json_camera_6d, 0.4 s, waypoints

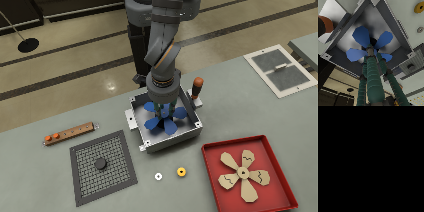R 19 22 690, 4 51 86, 34 81 -49, 37. Base. Camera 687, -4 -50 -86
{"arm": {"position": [0.019, 0.022, 0.690], "rotation": [0.941, -0.309, 0.138, 0.337, 0.806, -0.487], "gripper": 0.037}, "base": [0.000, 0.000, 0.000]}

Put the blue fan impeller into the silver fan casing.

{"arm": {"position": [0.020, 0.026, 0.697], "rotation": [0.941, -0.309, 0.138, 0.336, 0.806, -0.487], "gripper": 0.028}, "base": [0.000, 0.000, 0.000]}
